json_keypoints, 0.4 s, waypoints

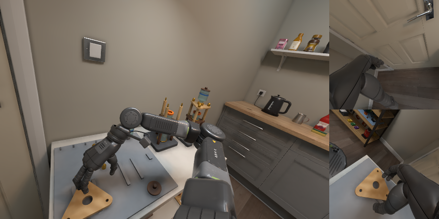R 382 -306 96, -1 -1 -100, 30 95 -1, 70, tips 15 4 124, 24 89 125, 6 89 125, -10 40 66, -22 40 59. L 568 79 383, 0 0 -100, -100 0 0, 96, tips 15 12 123, 21 -106 124, 4 -106 125, -13 -107 122, -28 -104 102. Base. Head -68 17. Camera 161 -89 497, 27 -89 -37, -90 -37 23
{"right": {"points": [382.6, -305.2, 216.4, 368.4, -348.9, 96.9, 395.1, -263.3, 96.0], "thumb": [15.2, 4.4, 124.1], "index": [23.9, 89.3, 125.2], "middle": [6.3, 89.1, 125.2], "ring": [-9.9, 40.1, 66.0], "little": [-21.7, 39.5, 59.1]}, "left": {"points": [568.3, 79.0, 502.6, 510.2, 79.3, 382.7, 626.2, 79.1, 382.5], "thumb": [15.1, 12.0, 123.1], "index": [21.1, -105.7, 124.2], "middle": [4.0, -106.2, 125.3], "ring": [-12.5, -106.9, 121.5], "little": [-28.1, -104.4, 102.2]}, "base": [0.0, 0.0, 0.000], "head": [-1.189, 0.297]}

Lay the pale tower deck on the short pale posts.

{"right": {"points": [392.8, -230.1, 170.3, 394.6, -275.4, 50.5, 392.1, -185.9, 50.1], "thumb": [15.3, 4.5, 124.1], "index": [24.2, 89.1, 125.8], "ring": [-9.9, 40.2, 65.6], "little": [-21.5, 39.5, 59.1]}, "left": {"points": [568.5, 79.4, 502.5, 510.3, 79.6, 382.6, 626.3, 79.4, 382.4]}, "head": [-1.186, 0.298]}
